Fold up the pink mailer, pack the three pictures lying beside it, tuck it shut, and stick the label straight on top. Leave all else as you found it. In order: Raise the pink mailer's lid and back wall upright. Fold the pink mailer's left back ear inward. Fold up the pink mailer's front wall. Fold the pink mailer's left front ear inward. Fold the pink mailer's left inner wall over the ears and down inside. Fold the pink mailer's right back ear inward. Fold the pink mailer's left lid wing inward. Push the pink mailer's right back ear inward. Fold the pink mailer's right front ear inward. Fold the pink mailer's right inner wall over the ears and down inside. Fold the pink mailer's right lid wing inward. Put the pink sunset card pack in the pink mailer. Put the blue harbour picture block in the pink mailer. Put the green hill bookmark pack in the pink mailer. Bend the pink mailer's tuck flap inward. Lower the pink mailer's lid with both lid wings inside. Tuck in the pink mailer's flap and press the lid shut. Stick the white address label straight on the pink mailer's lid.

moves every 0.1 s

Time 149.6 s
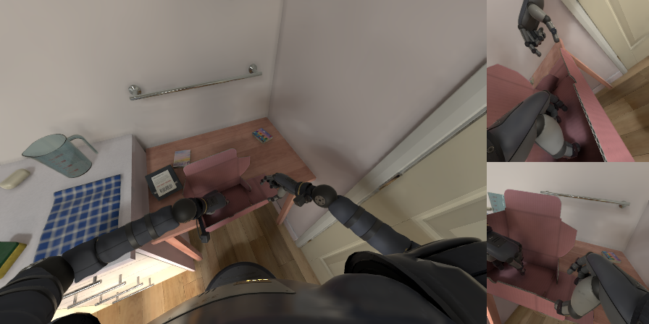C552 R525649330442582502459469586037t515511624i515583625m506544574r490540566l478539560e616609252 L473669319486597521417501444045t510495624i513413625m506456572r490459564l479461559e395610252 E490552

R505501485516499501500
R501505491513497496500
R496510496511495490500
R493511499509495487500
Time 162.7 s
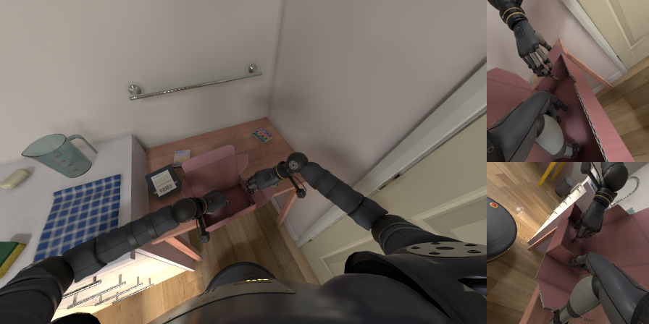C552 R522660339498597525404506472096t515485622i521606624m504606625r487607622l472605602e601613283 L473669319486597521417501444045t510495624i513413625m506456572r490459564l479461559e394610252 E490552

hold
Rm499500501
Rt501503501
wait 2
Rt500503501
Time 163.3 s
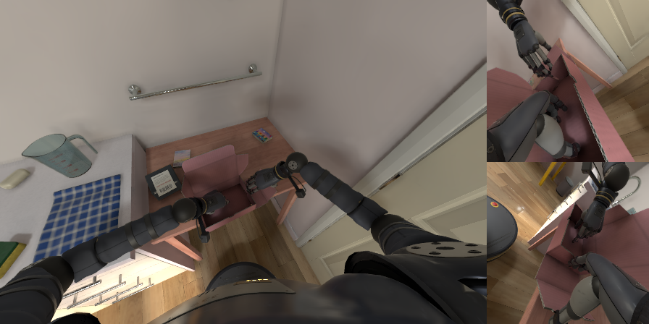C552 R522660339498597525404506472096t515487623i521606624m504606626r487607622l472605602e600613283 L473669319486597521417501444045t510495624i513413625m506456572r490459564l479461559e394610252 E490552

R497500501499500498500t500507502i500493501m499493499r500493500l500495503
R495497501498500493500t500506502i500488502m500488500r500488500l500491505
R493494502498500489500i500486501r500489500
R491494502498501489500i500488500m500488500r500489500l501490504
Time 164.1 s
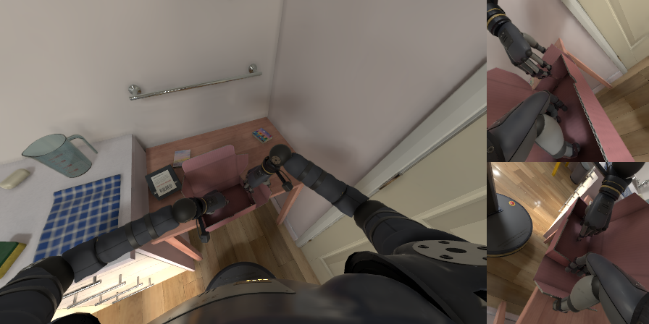C552 R519656339523595522408529473052t517519627i520582628m504590626r488592622l472594607e591612293 L473669320486597521417501444045t510495624i513413625m506456572r490459564l479461559e394610252 E490552

R493499501501500492500t501531490i500486497m500491499r500498500l500498501
R493500501501500493500t502530482i500471490m500470495r500490500l501490502
R493500500501500494500t500515490i500479493m500474496r500481500l501482502
R494500501501500495500t498499499i500490497m500483498r500476500l500476501
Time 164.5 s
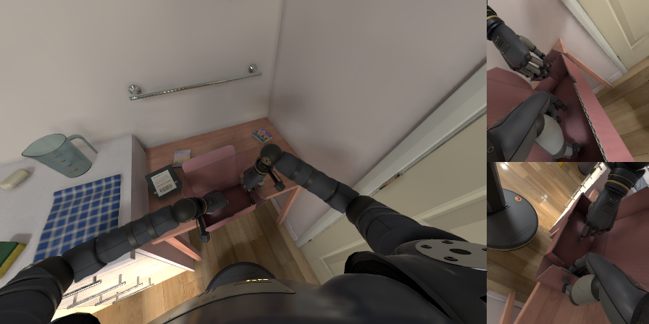C552 R517655338533591524412539474000t519549617i521561623m504565623r488583622l473584609e587612296 L473669319486597521417501444045t510495624i513413625m506456572r490459564l479461559e394610252 E490552

R495500501501500497500t498490504i500498500m500499501r500478500l500479500
R496499501t498488504i500503501m500503502
R497499502499500501500i500505502m500500501r500492499l500492500
Rt497486503i500509502m500504501r500505499l500504500
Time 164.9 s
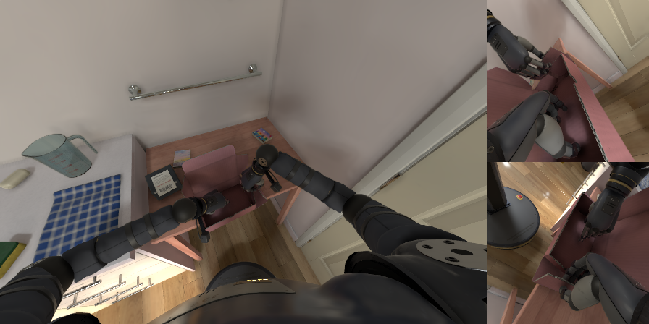C552 R516655338535590525413541474013t517535622i521561624m504565625r488561622l472563609e585612297 L473669319486597521417501444045t510495624i513413625m506456572r490459564l479461559e394610252 E490552

Rt497479502i500515501m500512500r500510500l499515500
Rt497469501i500521501m500521501r500524500l499521500
Rt498469498i500522500m500519500r500520500l500520500
Rt500476497i501519499m500512500r500516500l501513499
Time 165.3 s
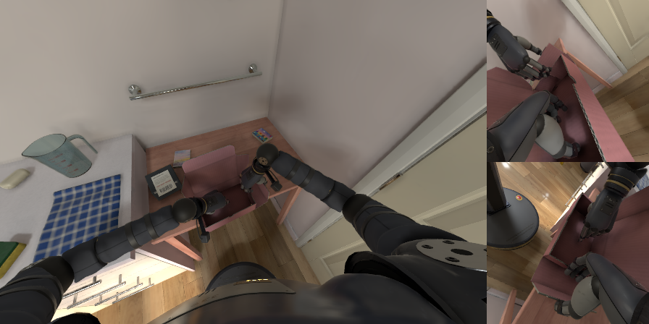C552 R516654338535591524412541474062t514505624i520581626m504581625r488578622l471583610e585612297 L473669319486597521417501444045t510495624i513413625m506456572r490459564l479461559e394610252 E490552

R499501502t500486497i501513499m500507500r500511500 L499501502500500500500
Rt503495498m499505500r499510500
Rt501508502r499510500 L500502502
Rt500513503i501500500r499508500
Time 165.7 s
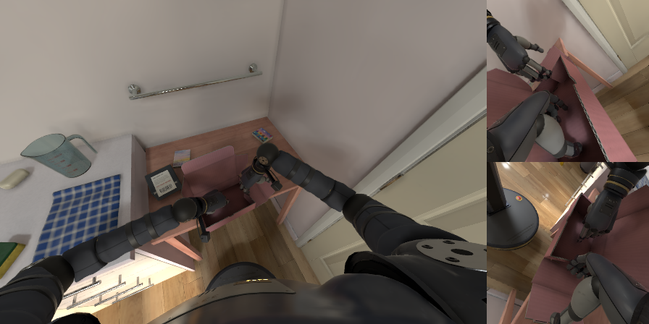C552 R516654338534591524412540473083t516493622i521594625m504589625r488586621l473586610e586612296 L474668319486597521417500444046t514496625i515412625m506456572r490459564l479461559e395610252 E490552

Rt499513503i501498500r499508500
Rt500508501i500497500
R501503500i500496500m500499500r499502500 L498507498499500499500
R501504499501500499500i500496500 L496515496498500499500
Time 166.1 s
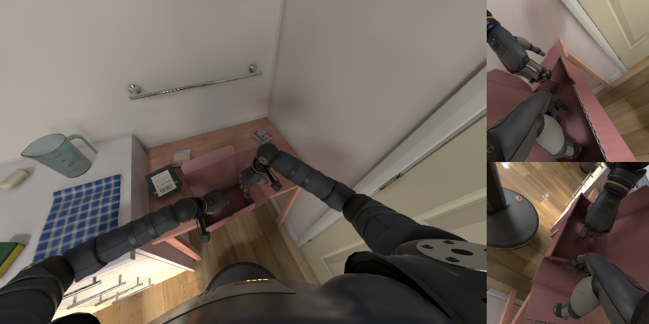C552 R516654338534591524412540474069t515506625i521591625m504589625r487592622l473586610e586612296 L474668319487597521417501444047t513496624i514412625m506456572r490459564l479461559e395610252 E490552

Rr500499500 L495517496
Ri501497501r500498500
Rr501497500
R500502502r501497500
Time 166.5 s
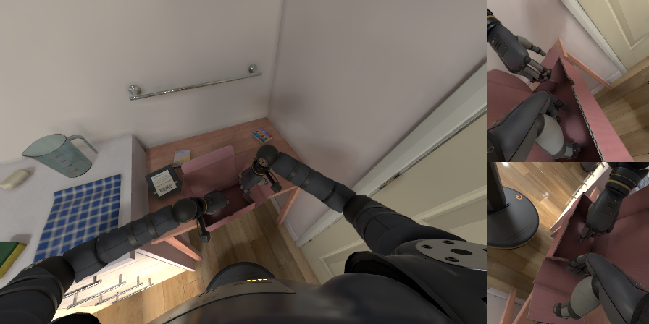C552 R516655338535590525412541474066t515506625i521587625m504588625r487590622l473586610e585612297 L474669319487597521417501444046t510495624i513412625m506456572r490459564l479461559e395610252 E490552

Rm500499500r500497500
Rr500498500
hold
Ri500501500 L494517498
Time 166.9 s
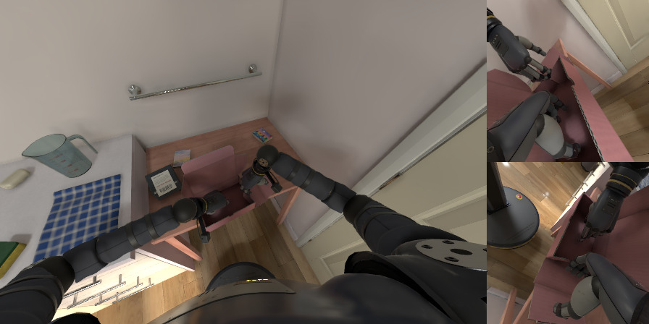C552 R516655338535590525413541474066t515506625i521587626m504587625r487587622l473586610e586612297 L474669319486597521417501444046t510495624i513412625m506456572r490459564l479461559e395610252 E490552

R500500503499500501500t500495500i500506500m500505501r500506500l499507498
R502498505497498505500
R505497507495496509500m500504500r500505500l499507498
R508496509494495512500
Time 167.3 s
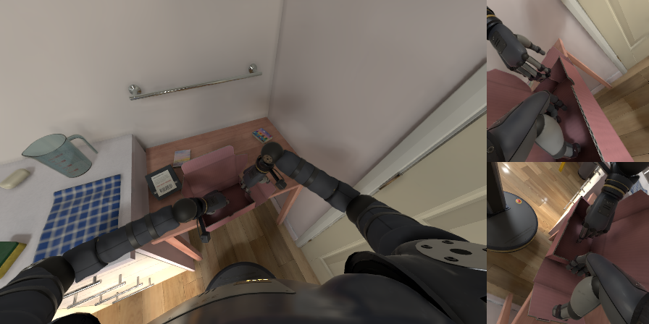C552 R517654339527593523411533470075t515502625i521592626m504592626r487593622l472592608e588611296 L474669319486597521417501444046t510495624i513412625m506456572r490459564l479461559e395610252 E490552

R511495511493496515500
R514496513492497516500
R515498513492498517500
R514501512492499517500
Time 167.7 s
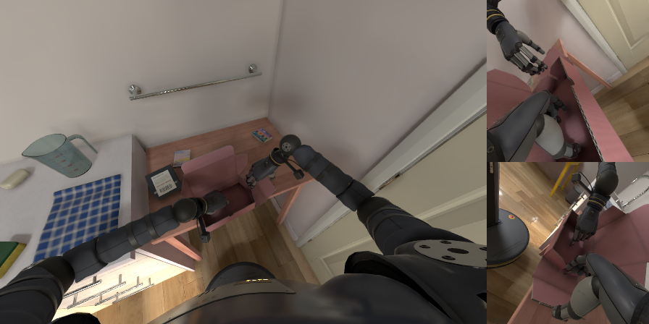C552 R522652343503599512408507463076t515501625i521592626m504592625r487593622l472593608e594610294 L474669319486597521417501444046t510495624i513412625m506456572r490459564l479461559e395610252 E490552

R512505510491500516500
R508509507492500516500
R504513504492500516500
R499517502491499515500
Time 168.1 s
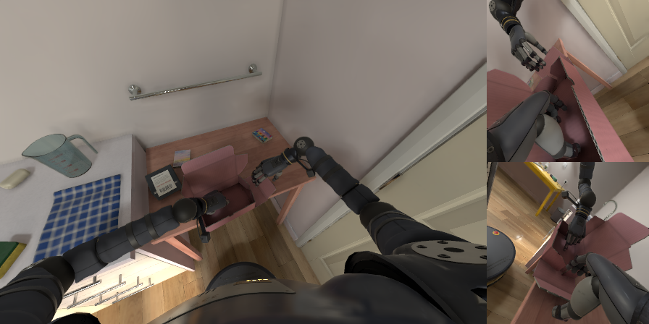C552 R525655345478597499409479463076t515501625i521592626m504592625r487593622l472593608e595612291 L474669319486597521417501444046t510495624i513412625m506456572r490459564l479461559e395610252 E490552

R494519501492499512500
R489518498494499507500
R487514496496499501500
R486510495499499498500
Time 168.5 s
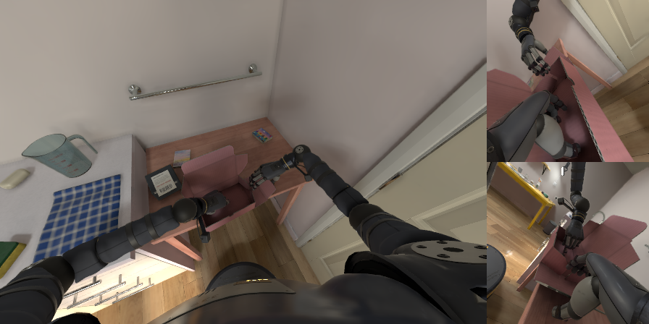C552 R521662343466594489413465465076t515501625i521592626m504592625r487593622l472593608e589615291 L474669319486597521417501444046t510495624i513412625m506456572r490459564l479461559e395610252 E490552

R486506496500500497500
R488504497500500496500
R491503499
R494503501501501498500
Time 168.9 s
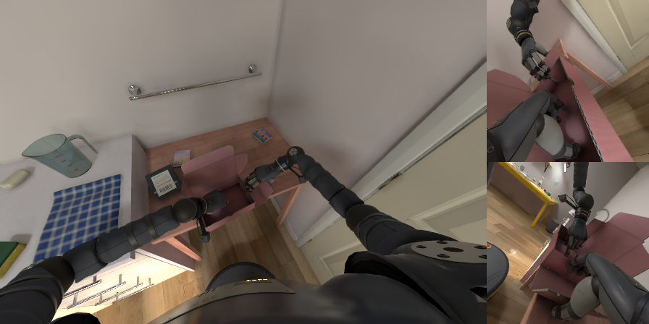C552 R517663341470595490412468464076t515501624i521592626m505592625r487593622l472593608e587616291 L474669320486597521417501444046t510495624i512412625m506456572r490459564l479461559e394610253 E490552

hold
hold
R498502502499500500500
Rm499501501
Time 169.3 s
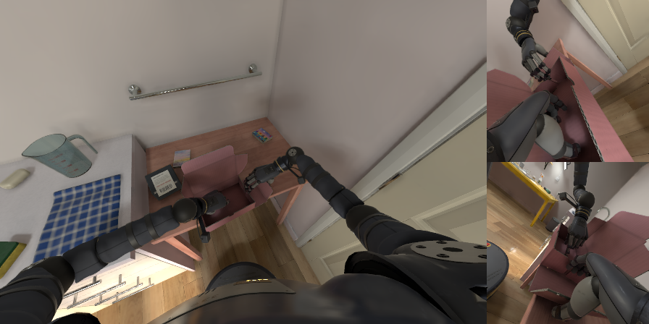C552 R516663341471595491412469464076t515501624i521592626m504592625r487593622l472593608e587616290 L474669319486597521417501444046t510495624i512412625m506456572r490459564l479461559e395610252 E490552

Rm500501501
Ri500495500m500495500r500494500l500495501
R498501502500500499500t500502500i500494500m501493500l500496501
R496500501501500497500t500508500i500498500m500499499r500496500l500498501
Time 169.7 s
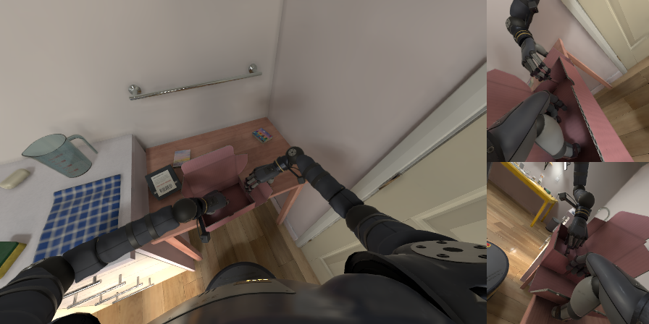C552 R516663341471595491412470464073t515501624i521589626m504588626r488589622l473587610e587616290 L474669319486597521417501444046t510495624i512412625m506456572r490459564l479461559e394610252 E490552

R495498500502500493500t500510500i500499500m500500499r500498500l500501499
R494496500503500490500t500510500i500498500m500500499r500497500l500500499
R493495500505500487500t500507500i500497500m500498500r500496500l500498499
R492495499505500485500t500508500i500496500m500497501r500495500l499499499
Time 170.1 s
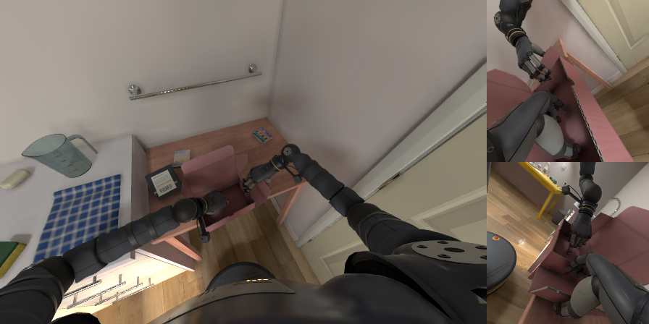C552 R515661340485599496408485463063t516509624i521586626m504587625r488585622l474583611e588614292 L474669319486597521417501444046t510496624i513412625m506456572r490459564l479461559e394610252 E490552

R491495498505500485500t500509500i500495500m500496501r500496500l499500498
R490494497505500487500t500511500i500495500m500496500r500496500l499500498
R489493497503500491500t500512499i500494499m500495499r500496500l499499498
R489493497501500495500t500513498i500494499m500495499r500496500l499498499
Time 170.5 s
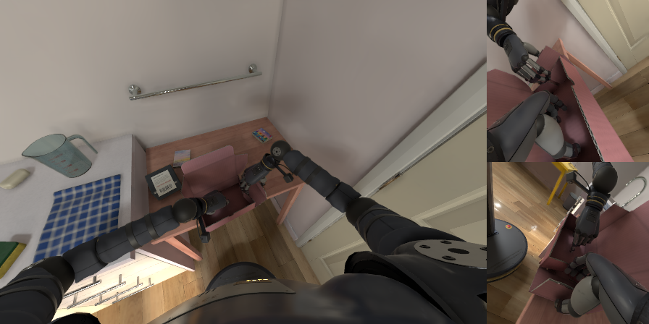C552 R512658339504600504407506463052t516514625i521580626m504583625r488580622l473582609e587613295 L474669319486597521417501444046t510496624i512412625m506456572r490459564l479461559e394610252 E490552

Rt500514498i500494500m500494500r500496500l500496500
R496500501500500500500t500515498i500494500m500494500r500495500l500495500
Rt500511499m500495500r500495500l500495500
Rt499506500r500495500l500495500
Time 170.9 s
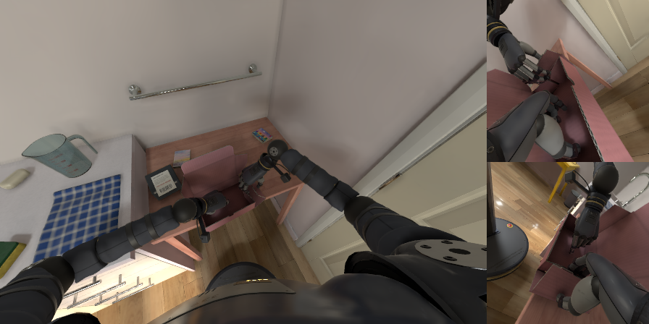C552 R511657338506600505407508463036t516522624i521572625m504576625r488574622l472576609e586613296 L474669319486597521417501444047t510496624i512412625m506456572r490459564l479461559e394610252 E490552

Rt499502500i500501500
hold
Rt499501499i500503500m500501500
Rt499501499
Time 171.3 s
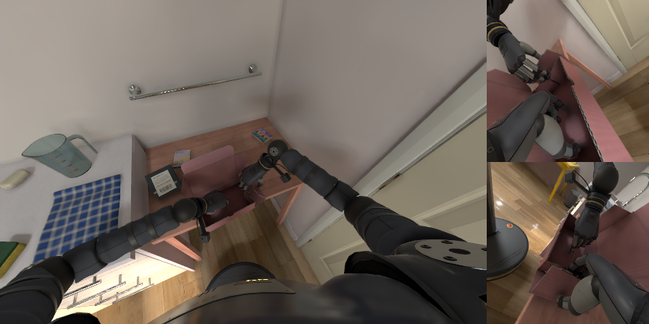C552 R511657338506600505407508463038t516520624i521572625m504574625r488571622l472573609e586613296 L474669319486597521417501444047t510496624i512412625m506456572r490459564l479461559e394610252 E490552

Rt499501500
Rt499501500i500502500
Rm500501501
hold
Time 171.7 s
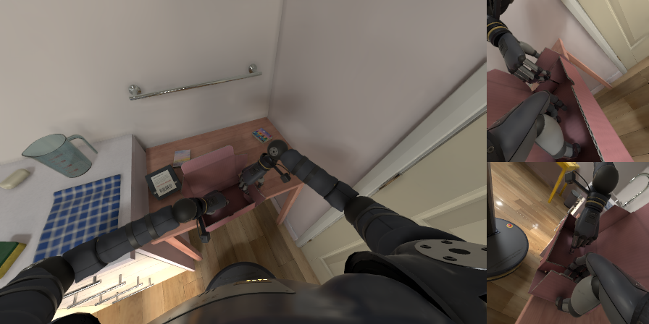C552 R511657338506600505407508463043t515516625i521575625m504575625r488571622l472573609e586613296 L474669319486597521417501444046t510496624i512412625m506456572r490459564l479461559e394610252 E490552

hold
R496496499499500506500
R493490497499500512500t500503500
R491489496500500516500
